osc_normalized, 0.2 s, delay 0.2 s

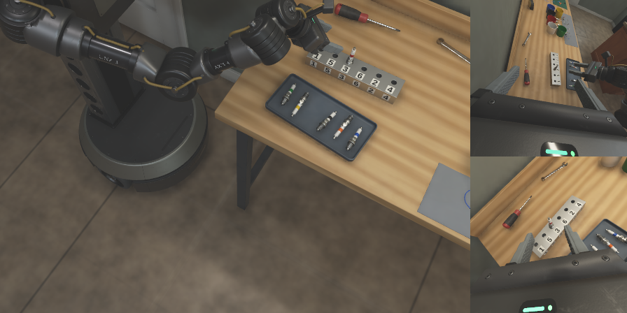R 680 129 168, 49 57 -66, 76 -65 0, 60. L 508 346 357, 80 -21 -56, -16 -98 13, 110. Camera 863 -637 1081, -22 36 -91, 86 51 -1

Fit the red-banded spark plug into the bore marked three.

done
